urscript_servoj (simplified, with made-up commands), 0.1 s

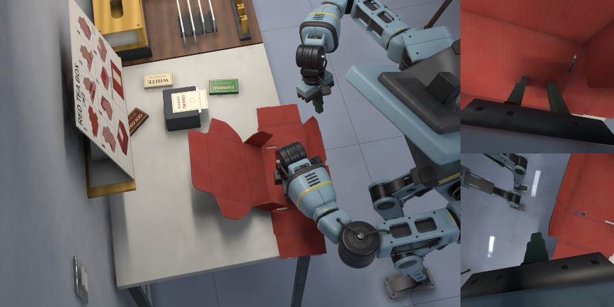R joints 121 73 -82 131 -71 85 -58, 363 -259 870, -14 27 -95, 90 44 0, 0. L joints 122 8 -92 84 89 -88 72, 518 -18 815, 1 0 -100, 6 100 0, 42. Torso joints 308. Base. Camera 766 784 2468, -5 -51 -86, -98 18 -5
right: servoj([2.1114, 1.2677, -1.4289, 2.2857, -1.2473, 1.4908, -1.0044])
right: rq_move(255)
left: servoj([2.1369, 0.1482, -1.6053, 1.4704, 1.5521, -1.5324, 1.2637])
left: rq_move(159)
set_torso([0.308])
set_base([0.000, 0.000, 0.0000])

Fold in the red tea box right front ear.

right: servoj([2.1464, 1.2462, -1.5246, 2.3086, -1.2727, 1.4351, -0.9731])
left: servoj([2.1295, 0.1469, -1.6131, 1.4672, 1.5469, -1.5262, 1.2665])
left: rq_move(158)
set_torso([0.303])
